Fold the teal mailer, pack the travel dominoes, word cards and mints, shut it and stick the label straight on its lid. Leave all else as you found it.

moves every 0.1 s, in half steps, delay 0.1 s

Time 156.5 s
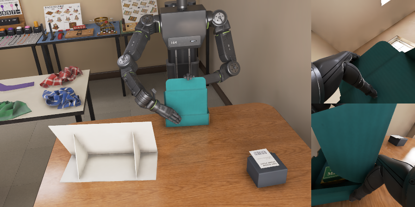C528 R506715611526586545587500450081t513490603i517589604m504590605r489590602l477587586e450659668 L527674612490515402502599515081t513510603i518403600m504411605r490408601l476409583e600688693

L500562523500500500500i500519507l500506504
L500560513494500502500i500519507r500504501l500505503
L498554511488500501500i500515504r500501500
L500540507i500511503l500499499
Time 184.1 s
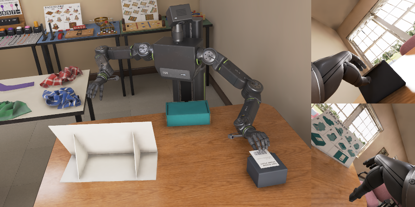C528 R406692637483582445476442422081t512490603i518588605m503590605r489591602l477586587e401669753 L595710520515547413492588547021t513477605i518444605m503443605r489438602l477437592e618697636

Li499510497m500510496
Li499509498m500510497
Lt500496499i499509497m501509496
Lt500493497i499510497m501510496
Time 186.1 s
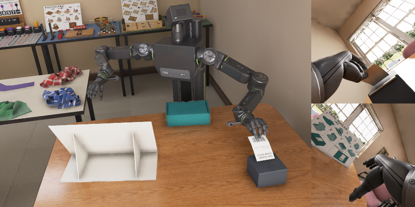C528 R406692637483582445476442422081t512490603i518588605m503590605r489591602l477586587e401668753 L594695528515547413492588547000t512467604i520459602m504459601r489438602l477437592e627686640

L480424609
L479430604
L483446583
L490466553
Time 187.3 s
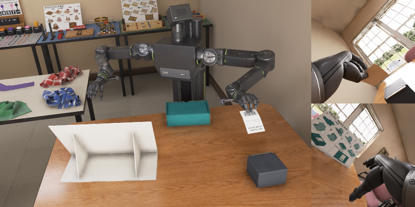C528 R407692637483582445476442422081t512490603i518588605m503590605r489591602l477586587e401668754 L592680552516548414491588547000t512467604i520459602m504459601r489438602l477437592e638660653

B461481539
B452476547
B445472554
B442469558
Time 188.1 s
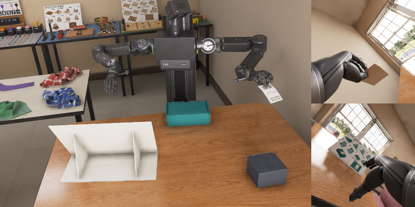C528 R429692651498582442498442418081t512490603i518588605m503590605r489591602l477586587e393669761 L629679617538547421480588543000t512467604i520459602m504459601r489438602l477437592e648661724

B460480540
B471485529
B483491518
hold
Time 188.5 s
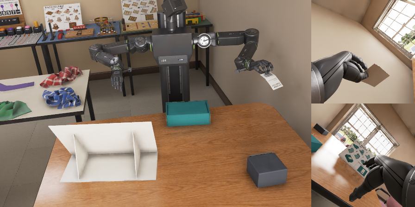C528 R437692659505581442507442419081t512490603i518588605m503590605r489591602l477586587e388669764 L640679649547547425475588540000t512467604i520459602m504459601r489438602l477437592e646661757

hold
hold
hold
hold
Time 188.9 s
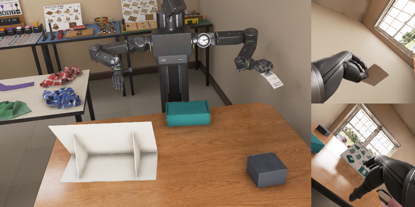C528 R438692659506582443508442419081t512490603i518588605m503590605r489591602l477586587e388669764 L641680651548548426474588540000t512467604i520459602m504459601r489438602l477437592e646661760

hold
hold
hold
Rt502501500i500502499
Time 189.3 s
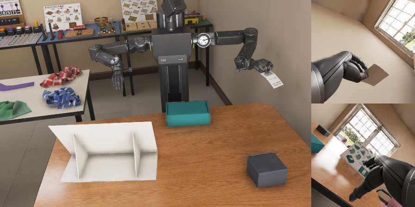C528 R438692659506582443508442419081t512490603i518588605m503590605r489591602l477586587e388669764 L641679652548547426474588540000t512467604i520459602m504459601r489438602l477437592e646661760

Rt523515502i500505498m500505500r500501500
Rt545540494i502520489m500514497r499509497l498503498
Rt548564477i504526483m501525492r498514494l495509493
Rt522575462i504524482m501531484r497526483l492514488
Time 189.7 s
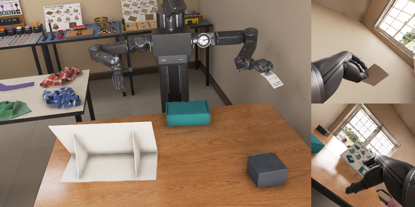C528 R438692659506582443508442419079t536503605i518594602m503596605r489593601l476586587e388669764 L641679651548547426474588540000t512467604i520459602m504459601r489438602l477437592e646661760

Rt493561465i503516486m501521487r497519487l492514487
Rt482536478i501508492m500511491
Rt484516491m500506494r499507493
Rt493505497i500501498
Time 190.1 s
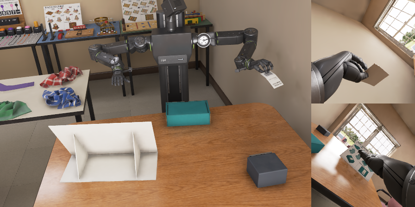C528 R438692659506582443508442419028t555581566i522618585m504625590r486617587l469599577e388669764 L641679651548547426474588540000t512467604i520459602m504459601r489438602l477437592e646661760

R518500494501494502500t496503499i500502497l499503497 L480500500500502500500
R559502472505478504500l499503496 L434502495500510500500
R604506451509462506500 L385506487500518500500
R634508436512450506500 L353510481500524500500
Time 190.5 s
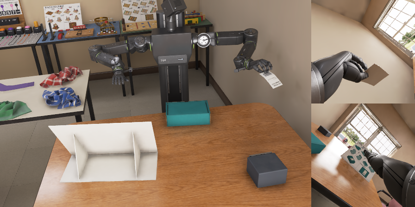C528 R440692658507582443511443419025t547587563i522620582m504629586r485622582l467601574e388670762 L638679651547547426475588540000t512467604i520459602m504459601r489438602l477437592e646662759

R649508432512444506500 L339510479500526500500
R655506430510442507500l499502497 L334508480498528501500
R658506430510442507500e580520361 L333508482497528500500e447618427
R658506430510442507500 L330508481497528500500e438608422
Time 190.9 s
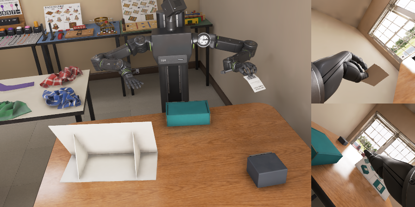C528 R462694647519586453535450421025t547587563i522620582m504629586r485622582l467601575e396681742 L614681648538548421480588544000t512467604i520459602m504459601r489438602l477437592e642681752

R656506431510442507500 L330508481499528498500e429596416
R654508431510444507500 L330508481500528500500e420588415
R643514437509448506500 L330508481500528500500e413576415
R618528448508456504500 L330508481498528501500e405566419
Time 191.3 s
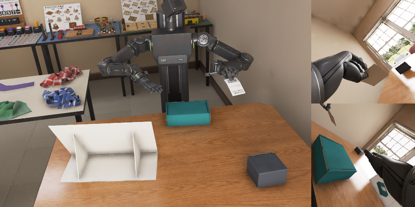C528 R486696636528590467560457433025t547587563i522620582m504629586r485622582l467601574e411681720 L588683645526548416486588546000t512467604i520459602m504459601r489438602l477437592e632698739

R588546463505468504500 L329510480498530501500e401556422
R550566480 L329510480498530501500e399548426
R524572492500492500500 L329510480500530500500e394540430
R506554498 L330508481500528500500e392532434
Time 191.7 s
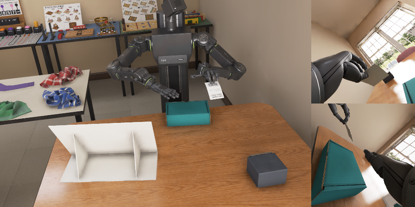C528 R503704629531592477574461445025t547587563i522620582m504629586r485622582l467601574e427684709 L558685641512547413493588547000t512467604i520459602m504459601r489438602l477437592e613709724

L341508483500526500500e398522442
R498510501 L372506487500522500500
L411504492500516500500
L452502496
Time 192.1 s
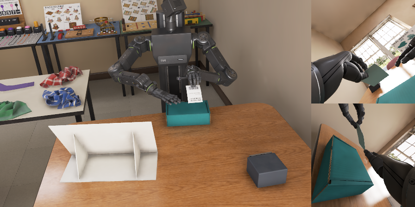C528 R503709628532592477574461446025t547587563i522620582m504629586r485622582l467601574e427686709 L534686639501548412500588548000t512467604i520459602m504459601r489438602l477437592e598712717

hold
L493500500
hold
hold
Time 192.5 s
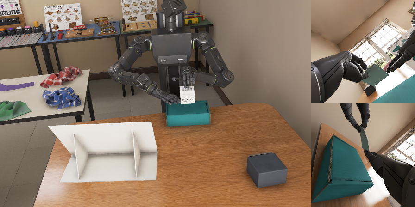C528 R503709628532592477574461446025t547587563i522620582m504629586r485622582l467601574e427686709 L530686638498548412501588548000t512467604i520459602m504459601r489438602l477437592e597713716

L491516494
L482534486497502500500
L475548481
R503500500 L477552483
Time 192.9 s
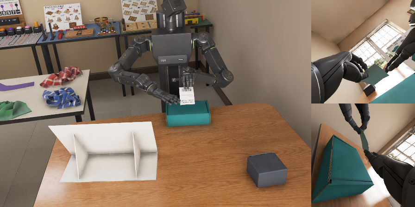C528 R503709628532592477574461446025t547587563i522620582m504629586r485622582l467601574e427686709 L528689637498547412501588547000t512467604i520459602m504459601r489438602l477437592e595714717

R516512498500492500500 L482550489e486512505
R532528493500486500500 L490546497
R549546485500476500500 L497542502
R558556481500472500500 L500540507
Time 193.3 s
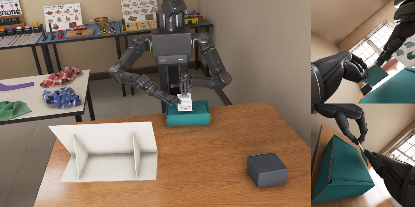C528 R505711628533592478576461448025t547587563i522620582m504629586r485622582l467601574e430687708 L525696635498547412502589547000t512467604i520459602m504459601r489438602l477437592e593716717

R551558484500474500500 L500538507
R537554489498480501500 L499534508
R521548494498486501500 L498522507m500503499
R510540497498490501500 Li497506497m500505498
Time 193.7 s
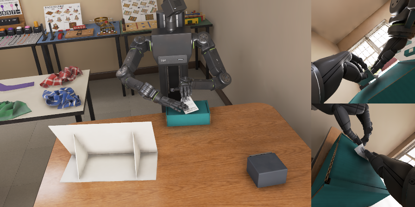C528 R513719625536592483582461459025t546588563i522620582m504629586r485622582l467601574e441691705 L525703635498547412501588547000t510467604i521459602m504459600r489438602l477437592e593718720

R504532499t501499501 Lt504478489m500507497
R504524499 Lt505479490m500508496
hold
Rt503498501i500499502
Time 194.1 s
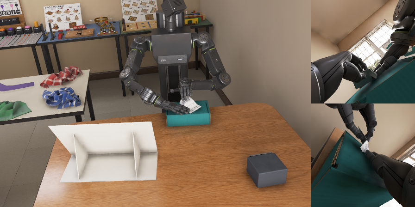C528 R514724624538591484583459463025t544589562i522622579m504630584r486623581l467602574e446693704 L525704636498546411501589546000t509465603i520457603m505457601r489438602l477437592e593718720

Rt504498501m500498502l500502497
Rt505497501i501498503r499499502
R500504503i501496505l500502497
R495494504501500504500m499497503r499499501l500502497 L502502499
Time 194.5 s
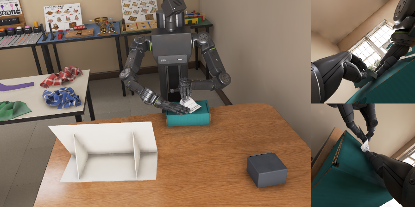C528 R514724624538591483583459463026t544588563i522623578m504631583r485623581l467602573e446693704 L525704636498546411501589546000t510465603i520457603m506457602r489438602l477437592e593719721

R487488502501500502500l500502496
R475482504t506498500i501496505m499497503l500500499
R456480505500500500500t504499500m500497503r500499501l500499500
R438482507t500501499i500497503m500500501
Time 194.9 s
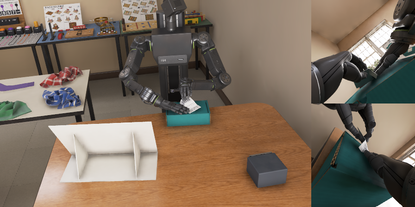C528 R513723624538591484583459462026t548586563i523620582m503628586r485622582l467602573e444693705 L525704636497546411501589546000t510465603i520457603m506457602r489438602l477437592e593719721

R423486508t497502499i500500499m501501499r501500500l499502497
R416488509i500502497
R428492507i500503497
R452494506m500501499
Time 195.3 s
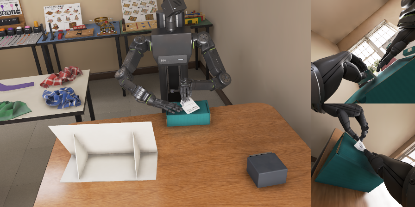C528 R500720625538591483583459463024t547587562i523620582m504628586r485622582l467601575e435693708 L525704636497547412501589547000t510465603i520458602m506456602r489438602l477437592e593719721

hold
Ri500500499
R498498501i500501498
Ri500500499
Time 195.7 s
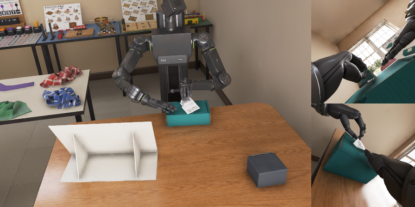C528 R496720626538591484583459463025t547587562i523621581m504629585r486622582l467601574e433693709 L525704636497547412501588547000t510465603i520458602m506456602r489438602l477437592e593719721

R500500503i499500500
R500508507
R501520512e495506506
R501528514
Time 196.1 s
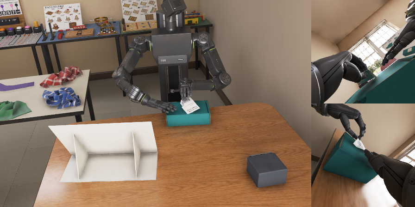C528 R496720626538591484583459463025t547587562i522621581m504629585r486622582l467601574e433693709 L525704636497547412501588547000t510465603i520458602m506456602r489438602l477437592e593719721

R499532516
R501524514 L500492500
L500484500
Rr500499501 L500476500
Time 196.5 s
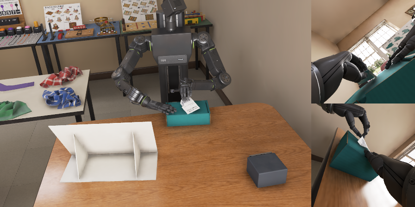C528 R496724628538591483583459463026t547587562i522621581m503630584r485623581l466603572e432695710 L525704636497547412501588547000t510465603i520458602m506456602r489438602l477437592e593718721

Ri501499501m501498502l501500499 L500472503
R501508504501498502500m501498503r501498502l501500499 L500470503
Ri501499502r501498503l501500499 L500472503
Rt501499501m501497503l501500499 L501478502
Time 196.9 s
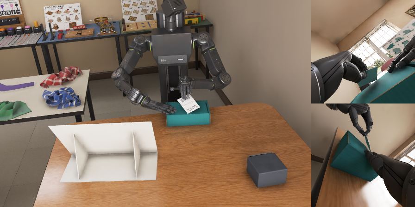C528 R496724628538591483583458462025t546588562i522621580m503630584r485623580l466603571e432695711 L525700636497547412501588547000t510465603i519458602m506456602r489438602l477437592e593718719

Ri501498502m501499502r501497503l501500499
Ri501499501m501498502r501499502l501500499
Rt501499501i501499501m501497504r501498502l501500498
Ri501498502m501497503r501497503l502500498
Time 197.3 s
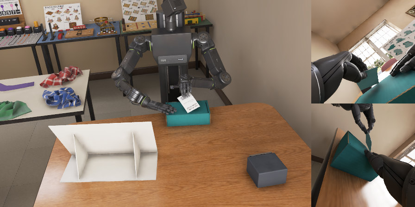C528 R496724628539591483583458463026t546588562i522621581m503630584r485623580l466603571e432695711 L525698636497547412502588547000t510465603i519458602m506456602r489438602l477437592e593717719

Ri501498502r501497503l502500498
Rm502497503r501497504l501501497 L500492500
Rt501499501m502496504r501497504l500501496 L500482500498502501500
R501500504r501496504 L501476502498510507500e518486494
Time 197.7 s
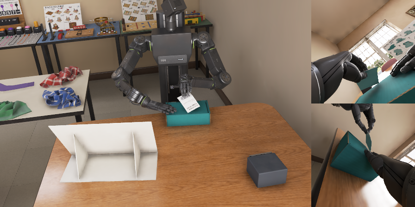C528 R496724628539591483582458463025t546587562i523621581m503630584r485623581l467604571e432695711 L525698636497547412501588547000t510465603i519458602m506456602r489438602l477437592e593717719

R500490503i500498502m501496505r501496504 L504482502497524515500
R503472500m501496505l500499502 L508492501495536524500
R506450498501500504500 L510500500495544529500
R512428489501502504500i500501500 L510502500494548532500
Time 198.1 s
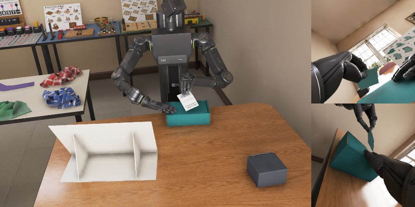C528 R496722628538591484583458463024t547587563i523619582m504627588r486620584l467604569e432694710 L525695636483544412500589545000t510465603i519458602m506456602r489438602l477437592e599715720

R521416479501506504500t500501499i500501499m500502498r500502498l499499501 L510504500494548535500
R522426476501506504500m499503497 L508506501496542528500
R517450482i500501498m499503497r499502498 L506504501497528520500
Ri500502497
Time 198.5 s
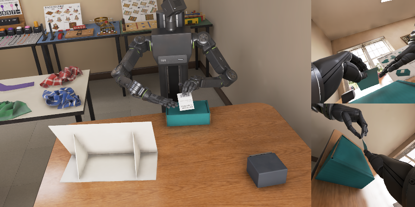C528 R498712625536592483583460461024t547587562i523619583m504628587r486621583l466603571e433689707 L526695636457537418496590543000t510465603i519458602m506456602r489438602l477437592e604715724

Ri500502497m500501499l500500501 L501500502
Rm500501498
R501498502
L500500503
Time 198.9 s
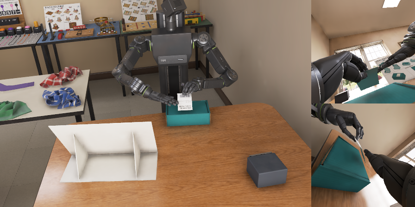C528 R499709624535592483583461460024t547587562i523619584m504629586r485621582l466603571e434687706 L526696636451535420494590543000t510465603i519458602m506456602r489438602l477437592e605716725

Rm500501498 L498510501500498500500
Rm500501499 L498524501501496502500
Rm500502498 L498534501
Rm500502497l500500499 L500538503e487520515
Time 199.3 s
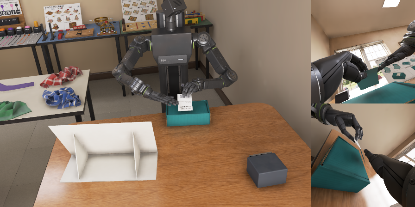C528 R499709624535592483583461460023t547587562i523618584m504628587r485621582l466603572e434687706 L526698635451535420494590543000t510465603i519458602m506456602r489438602l477437592e603718727

Rm500502497 L501536504501498502500e490516513
L501530504
Rm500501498
hold
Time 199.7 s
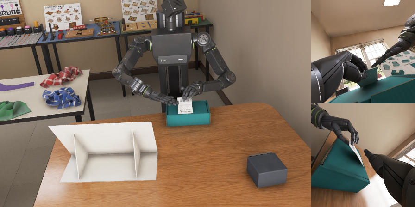C528 R499709624535592483583461460023t547587562i523618584m504628587r485621582l466603571e434687706 L526703636452535420493590544000t510465603i519458602m506456602r489438602l477437592e602720729

Rl500500501
L501500502
hold
hold
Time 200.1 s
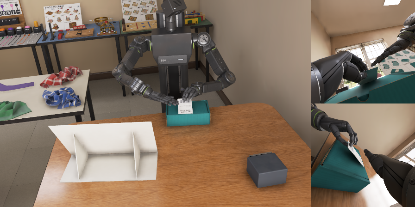C528 R499709624535592483583461460023t547587562i523618584m504627589r485621582l466603572e434687706 L526704636452535420492589544000t510465603i519458602m506456602r489438602l477437592e602721729

R528502504
R557506502500496500500l500500499
R578510503e548498481
R580516502500494500500e553496480
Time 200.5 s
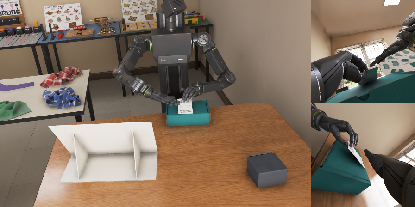C528 R502710624535592483583461460023t547587562i522618584m504627589r485621582l466603572e436687705 L526704636452535420492590544000t510465603i519458602m506456602r489438602l477437592e602721729

R562530503e545504486
R541542504e535518496
R520548503e524524502
R508548504l500500501
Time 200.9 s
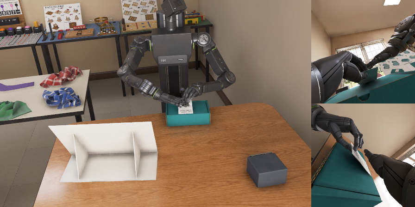C528 R513714624536592484584461462023t547587562i522618584m504627589r485621582l466603571e443687703 L526704636452535420492589544000t510465603i519458602m506456602r489438602l477437592e602721729

R502540503
R500536503
R500534503
R500532503t500499501
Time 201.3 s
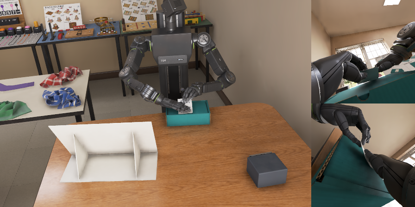C528 R514721624536592484584461462022t547588561i523619584m504627589r485621582l466603572e445691704 L526704636452535420492589544000t509465603i520458602m506456602r489438602l477437592e602721729

R500526503t500499502m500502498
Rm500501498l500500499
Rm499501499
R498514501i500500499m499500499
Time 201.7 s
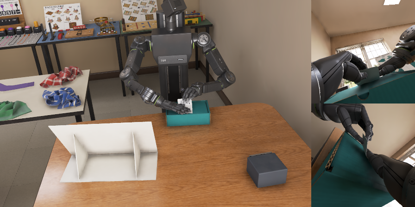C528 R514723624538591484583459463023t546589559i523620582m504630585r485622582l466603572e446693704 L526705636452536420492589544000t509466603i520457603m506457602r489438602l477437592e602721729

Rt501498504i500500499m499500499
Ri499500499m499500499
Rt501497505i499500498m499500499r501500500 Lt502489496i499504498m499505497
Ri499500498m499500499 Lt500499500i500501500m500499500
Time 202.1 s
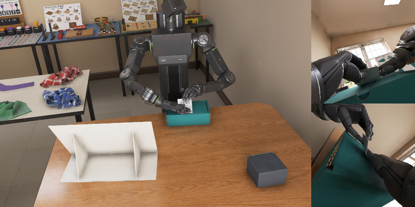C528 R514723624538591484583459463024t547589559i523621582m504630585r485622582l466603571e446693704 L526705636452536420492589544000t509466603i520457603m506457602r489438602l477437592e602721729

R498514501t501496505i499500498m499500499l500500501 L499492506t500501500i500499500r500499500l500499500
R498514501t501496505i499500498m499499499 Lt501500499i500498500m500498500r500498500l500498500
R498514501t500497505i499497501m499499499r500499501 L499494506t502499499i500497500m501497500r500497500l500497500
R500514503i499500497m498500498r500498502 L500496507i501496500m501497500r500496500l500496500
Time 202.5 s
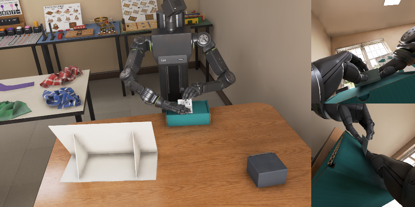C528 R514724624538591484583459463026t547587562i523621581m504630584r485623581l466603571e446693704 L526704636452535420492589544004t507473605i520456603m506456602r489438602l477436592e602721729

R500514503m498500498 L500496507t505503499i500490501m500489502r500492500l500491500
Rm498497501 L500496510t507507499i500487502m500486503r500490500l500491499
Rm499498502l500500499 L499494516t509507499i498489502m498488502r500494500
Ri500499501 L499494526t510504499i498493501r500499500l500500499
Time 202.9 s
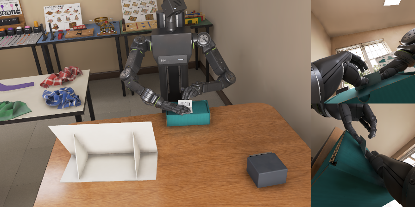C528 R514724624538591484583459463027t547587563i522622577m503631581r485624579l466603572e446694704 L526704636452535420492590544022t506481604i520446604m507446604r489430602l477426592e603721729

Ri500499502m500498503 L498494534500500500500t510500499m497497500r500503500
Rt499498503m500497504r499497504 L499494541t510497499i499498500r500504500l499501500
Rt496499504i500499503r499497504 L500494546t509495499r500505500l500502500
Rm499497505r500500501 L501494547t508494499r500505500l500503500
